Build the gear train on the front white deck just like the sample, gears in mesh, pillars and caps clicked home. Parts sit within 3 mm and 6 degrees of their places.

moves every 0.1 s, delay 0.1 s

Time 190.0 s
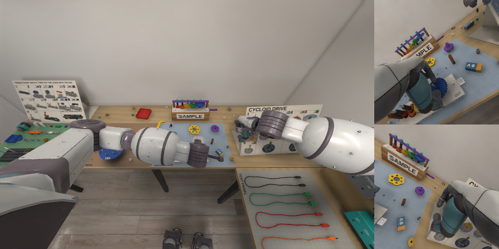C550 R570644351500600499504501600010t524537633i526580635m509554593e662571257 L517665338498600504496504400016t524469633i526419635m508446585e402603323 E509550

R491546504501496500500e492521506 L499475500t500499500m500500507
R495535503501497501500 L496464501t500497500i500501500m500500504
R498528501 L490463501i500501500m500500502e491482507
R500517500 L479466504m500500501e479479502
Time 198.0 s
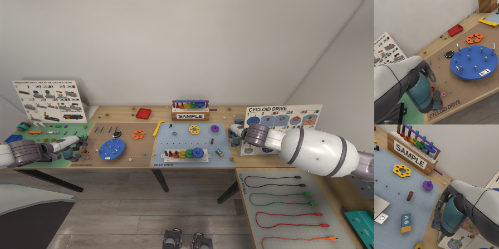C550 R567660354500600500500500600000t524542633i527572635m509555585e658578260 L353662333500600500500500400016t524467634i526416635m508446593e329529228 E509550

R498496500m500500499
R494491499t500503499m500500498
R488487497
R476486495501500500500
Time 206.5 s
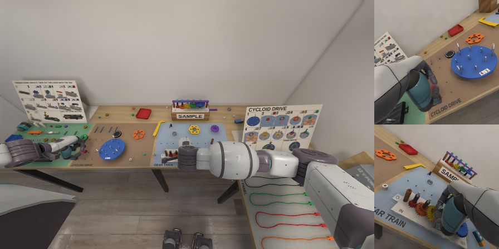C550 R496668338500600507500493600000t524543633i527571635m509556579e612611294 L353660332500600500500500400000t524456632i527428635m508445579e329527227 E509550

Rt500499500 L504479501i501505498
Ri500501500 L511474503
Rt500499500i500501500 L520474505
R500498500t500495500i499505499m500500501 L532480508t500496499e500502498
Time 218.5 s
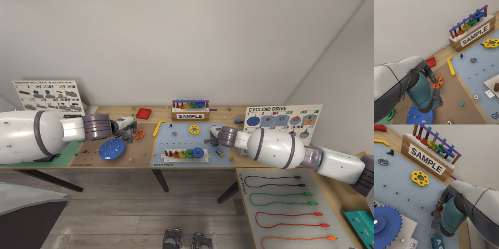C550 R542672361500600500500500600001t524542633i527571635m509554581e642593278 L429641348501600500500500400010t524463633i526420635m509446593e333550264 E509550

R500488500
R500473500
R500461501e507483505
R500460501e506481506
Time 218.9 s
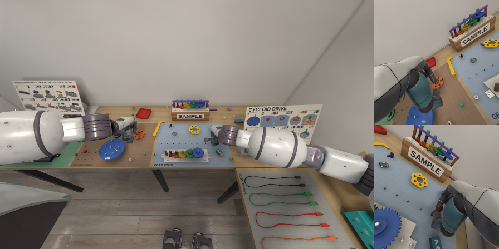C550 R542665361500600501500499600001t524542633i527571635m509555579e644589278 L429641348501600500500500400010t524463633i526420635m509446593e333550264 E509550

R500470500
R500483500
hold
hold
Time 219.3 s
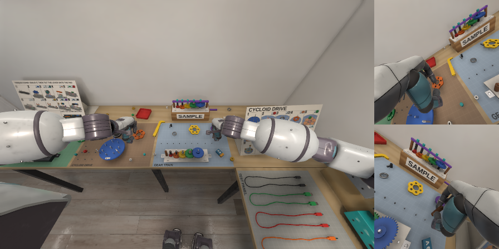C550 R542654361500600500499500600001t524542633i527571635m509555579e645586279 L429641348501600500500500400010t524463633i526420635m509446593e333550264 E509550

hold
R500498500t501505498i501495498m500501500
R499495499t501507497i501493497
R497491495t501508497
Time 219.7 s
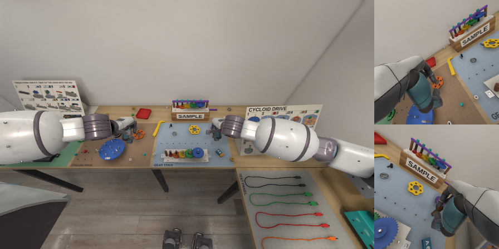C550 R542653360500600500499500600001t524542633i527571635m509556579e645585279 L429641348501600500500500400010t524463633i526420635m509446593e333550264 E509550

R494488489501500500500i501492497
R488488478502500500500t501508497
R483490468502500500500e499504498
R480496462502500500500e497508499
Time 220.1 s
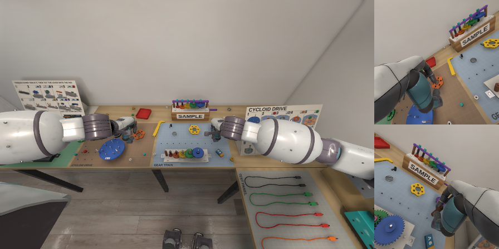C550 R538649352500600503500497600001t524542633i527571635m509556579e645586278 L428641348501600500500500400010t524463633i526420635m509446593e333550264 E509550

R479502462503500500500e495513498
R483513468e493518497
R488519478501500499500e493517496
R493526488e494515496
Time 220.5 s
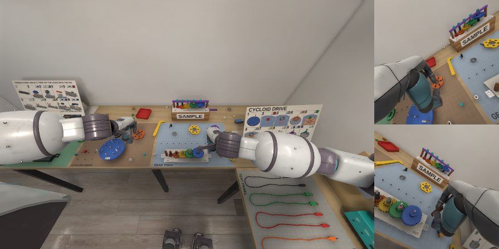C550 R531652340500600506500494600001t524542633i527571635m509556579e643592277 L429641348501600500500500400010t524463633i526420635m509446593e333550264 E509550

R497528495e495513495
R499527499500500500500e497511495
R500520500e499508496
R500512500
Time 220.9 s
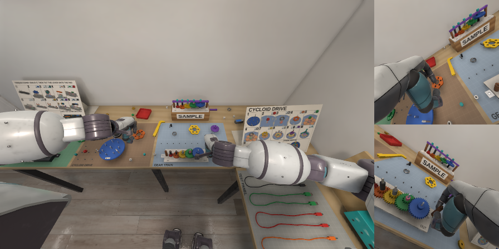C550 R530663339501600506500494600001t524542633i527571635m509556579e641597276 L429641348501600500500500400010t524463633i526420635m509446593e333550264 E509550

R500506499
hold
hold
hold
R500503501501500501500
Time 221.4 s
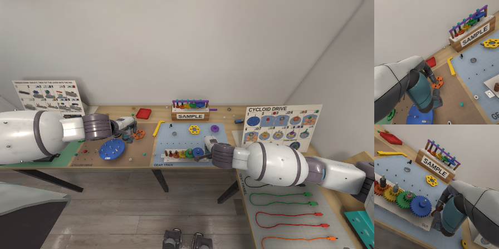C550 R530664338500600506500494600001t524542633i527571635m509556579e641597275 L429641348501600500500500400010t524463633i526420635m509446593e333550264 E509550

R500506501
R500508500501500501500
R500507500
R500508500
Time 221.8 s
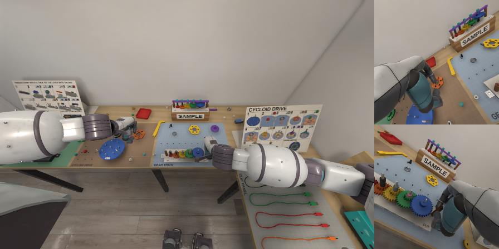C550 R530667339499600507500493600001t524542633i527571635m509556579e641599274 L429641348501600500500500400010t524463633i526420635m509446593e333550264 E509550

R500507500
hold
R500501500
hold
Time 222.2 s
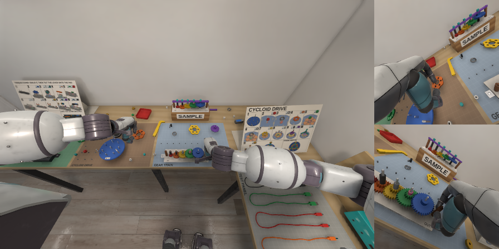C550 R530669339499600507500493600001t524542633i527571635m509556579e641600273 L429641348501600500500500400010t524463633i526420635m509446593e333550264 E509550

hold
R500502500t501510496i502490494
R500504500
R500505500t501511495i502489494
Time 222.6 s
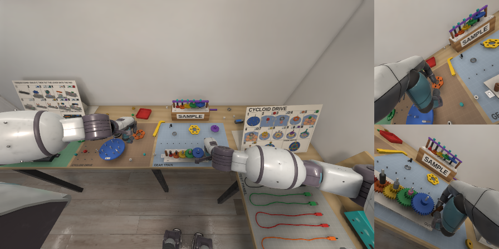C550 R530670339499600507500493600001t524542633i527570635m509556579e641600273 L429641348501600500500500400010t524463633i526420635m509446593e333550264 E509550

R500504500t501511496
hold
R500503500
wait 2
R500503500
R500504500
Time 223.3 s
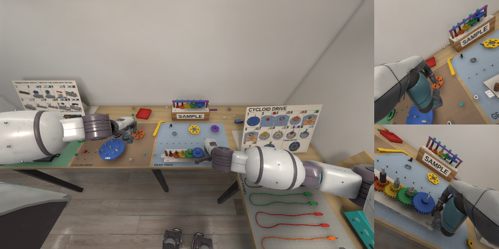C550 R530670339499600508500492600001t524542633i527570635m509556579e641600273 L429641348501600500500500400010t524463633i526420635m509446593e333550264 E509550

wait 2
R500502500
R500501500
R500499500e500497503
R500498500
hold
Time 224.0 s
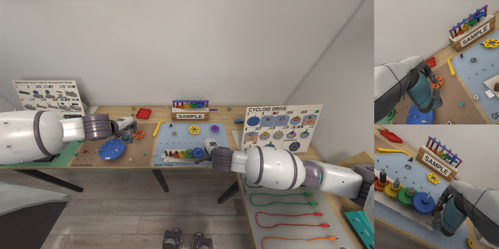C550 R530670338499600507500493600000t524542633i527570635m509556579e641599273 L429641348501600500500500400010t524463633i526420635m509446593e333550264 E509550

hold
Rt502508497i502492496 L502500500
R500500500t500503499i500497499 L505500501
Rt500499500i500501500 L514501502
R500501500 L525501504501500501500
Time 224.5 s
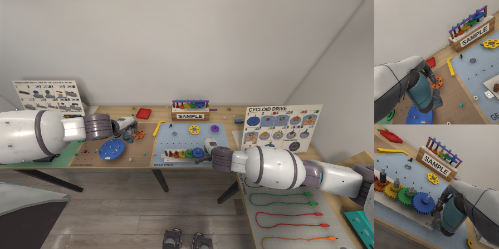C550 R530670339499600508500492600002t524541634i527571636m509556579e641599274 L431641348501600500501500400010t524463633i526420635m509446593e334552266 E509550

L538502507502500501500
Rt500499499i500500499 L547502509502500500500
R500498501t500497499i499503499 L553502510502501500500e527527550
R500495501t500493500i499508500m500499504 L556502510503501500500e533528553
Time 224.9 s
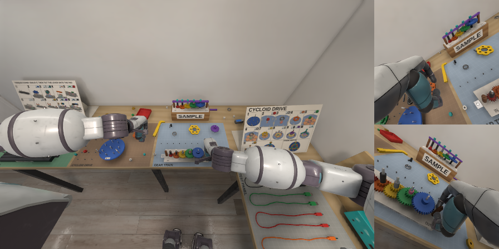C550 R530670339499600507500493600004t524540633i527573635m509556579e641599274 L448641351501600503500503400010t524463633i526420635m509446593e342562283 E509550

R501486500i499508500m500500507 L557502510e537529553
R502478499t500497500i499505500m500500507 L557503509502500500500e541530550
R505467499t500501500i500501500m500500507 L556501510503500500500e544527547
R511462498t500502500m500499506 L556501510503501501500e547525544
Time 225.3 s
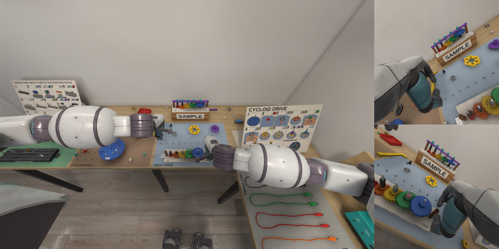C550 R531661339499600508500492600013t524535633i526580635m509555587e643596274 L471642356501600506500506400010t524463633i526420635m509446593e358573304 E509550

R521464495499501500500m500499506 L557503509503501501500e549525542
R531469493498502500500 L557502510503501500500e551523539
R540475492498503500500 L557502510503500500500e552521535
R547479490498503500500 L556502511503500500500e553519532
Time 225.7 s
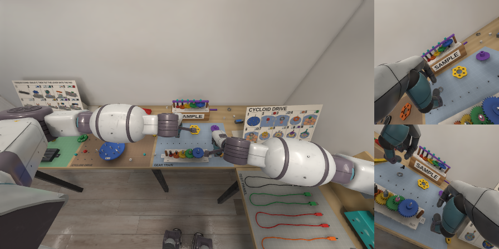C550 R543648336499600506502494600011t524536633i526580635m509554593e652585267 L494643360500600510499510400010t524463633i526420635m509446593e378582320 E509550

R550480490499503500500 L554501514503501500500e551515528
R551483488498502500500 L549503518503501500500e548512524
R551482489498503500500 L543501527503501500500e542507520
R551481490498503500500 L537501535503500500500e537503516
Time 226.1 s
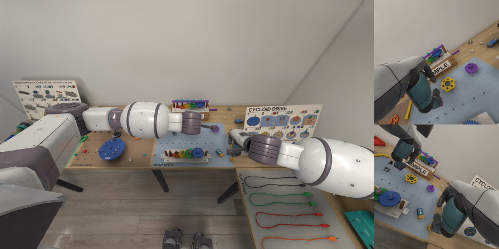C550 R563640332500600505506495600011t524536633i526580635m509554593e664571249 L515643368500599513498513401010t524463633i526420635m509446593e398587331 E509550

R550482490498503500500 L532502542503500500500e532500514
R550482489498503500500 L529502547504501499500e529498513
R550483489498503500500 L527503549e528498512
R550482489499503500500 L526502550503501499500e529498511
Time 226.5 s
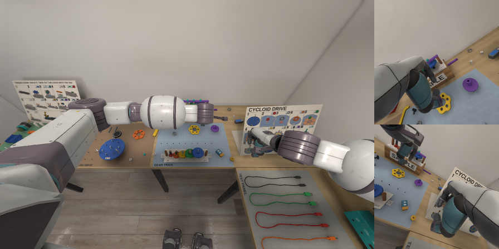C550 R584633327500600502510498599011t524536633i526580635m509554593e671557228 L527645386500599516497516401010t524463633i526420635m509446593e412587336 E509550

R549481490499503500500 L527500551504500499500e531496510
R546483490 L527501550504500499500e532497509
R538487492499502501500 L527502549504501499500e533498509
R529491494499502501500 L526502550e534497508
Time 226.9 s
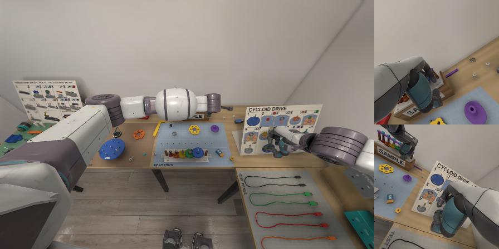C550 R602626323500600501513499599011t524536633i526580635m509554593e672546210 L539645407500598520497520402010t524463633i526420635m509446593e426585341 E509550

R518494497499501500500 L526502551504501499500e537497507
R509496499 L526502551e539496506
L525505548504501500500e540498504
R501500500 L523506545e540499502
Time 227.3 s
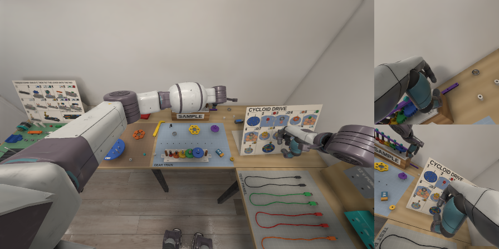C550 R607625322500600500514500599011t524536633i526580635m509554593e672543205 L550646427500597523496523403010t524463633i526420635m509446593e442584344 E509550

L519512538504500499500e536502499
L514521529503500499500
L508531517
L503534509
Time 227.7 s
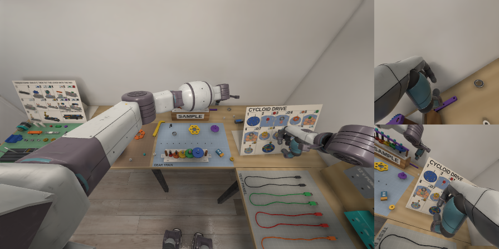C550 R607625322500600500514500599011t524536633i526580635m509554593e672544206 L557654440500597525496525403010t524463633i526420635m509446593e456586343 E509550

L499532504
L499527501e505511495
L498517501e502505498
L499510499e500503498
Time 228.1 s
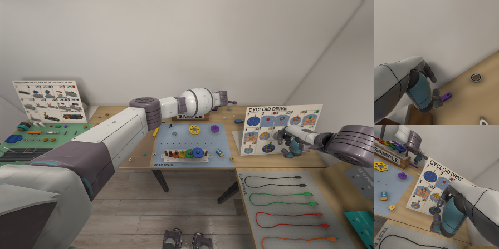C550 R607624322500600500514500599011t524536633i526580635m509554593e672543205 L557665441500597526496526404010t524463633i526420635m509446593e460590340 E509550

L499503500
R500500500
hold
hold
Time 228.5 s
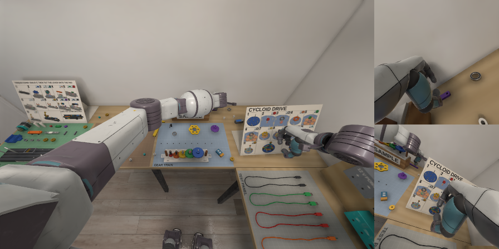C550 R607625322500600500514500599011t524536633i526580635m509554593e672543206 L557665441500596526496526404010t524463633i526420635m509446593e460591340 E509550

L500502500500499500500
L500506500500498500500
L501514499499495499500
L502520499499493499500
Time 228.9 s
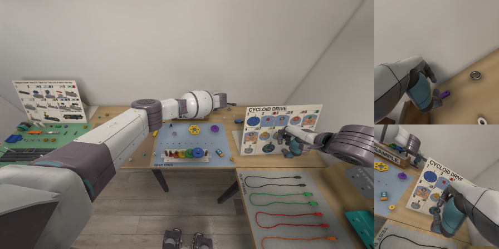C550 R607625322500600500514500599011t524536633i526580635m509554593e672543206 L557668441500597526499526403010t524463633i526420635m509446593e462592339 E509550

L503523499500494500500
L502522499500496500500
L501517499
L499511500
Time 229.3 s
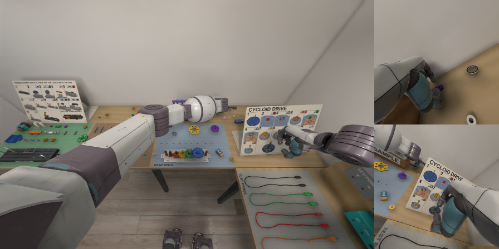C550 R607625322500600500514500599011t524536633i526580635m509554593e672543205 L557677440499597525505525403010t524463633i526420635m509446593e468596336 E509550

L500506500
L499506500
hold
L499506501
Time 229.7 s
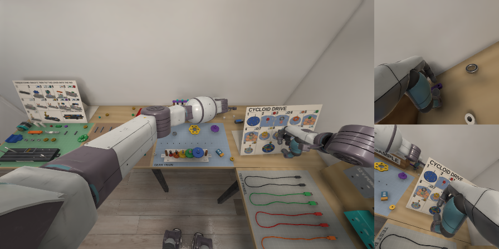C550 R607625322500600500514500599011t524536633i526580635m509554593e672544206 L558677441499597524506524403009t524462633i526420635m509446593e470597336 E509550

hold
Lt501502501
L499505501500500501500t500500501i500502500
L499504502495500500500t501496501i501505500
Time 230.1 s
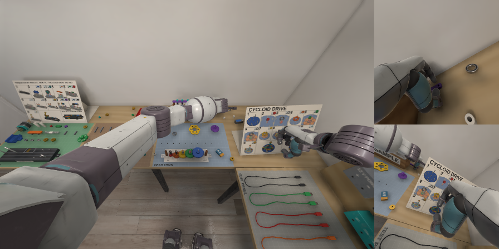C550 R607625322500600500514500599011t524536633i526580635m509554593e672544206 L558677441499597523505523403009t524462633i526421635m509446593e470597336 E509550

L500503502491500500500t500496500e508492502
L500501502493500500500i500505500
L500500502t500498501i500505500
Li500505500
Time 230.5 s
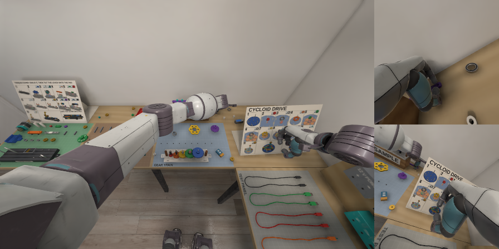C550 R607625322500600500514500599011t524536633i526580635m509554593e672543205 L557678440499599514505514401002t524458633i527426636m509446593e472594336 E509550

Lt500502500i500501499
Lt500499498i500502498m500500498
Lm500501496
Lt501496499i501503499
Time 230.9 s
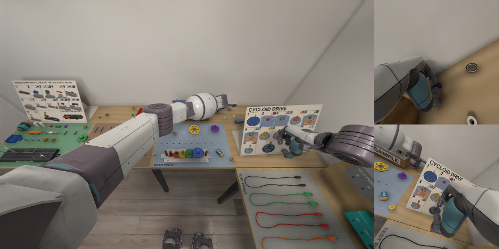C550 R607624322500600500514500599011t524536633i526580635m509554593e672543205 L557678440499599514505514401001t524459632i527428635m509446591e472594337 E509550

Lm500500496
Lm500500496
Lt500496499i500504499m500500496
L502501499m500500496
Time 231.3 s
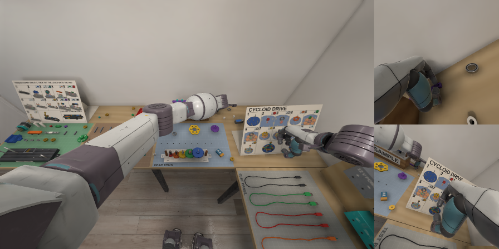C550 R607624322500600500514500599011t524536633i526580635m509554593e672543206 L557678440499599514505514401001t524458633i527428635m509446586e472594337 E509550

L505501499m500500496
L511500497500501500500
L517500495500503500500t501495498m500499497
L522499493500504500500
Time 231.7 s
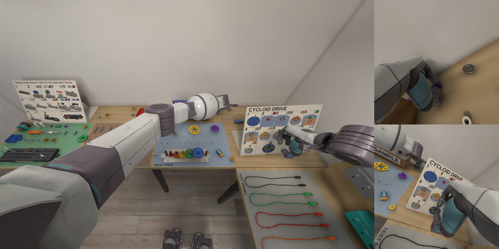C550 R607625322500600500514500599011t524536633i526580635m509554593e672543205 L561678439500599514504514401001t524458633i527428636m509446581e475594336 E509550

L525499491500504500500
L528499489500505500500m500499498
L527500489500506500500
L528500488500507500500e514497497
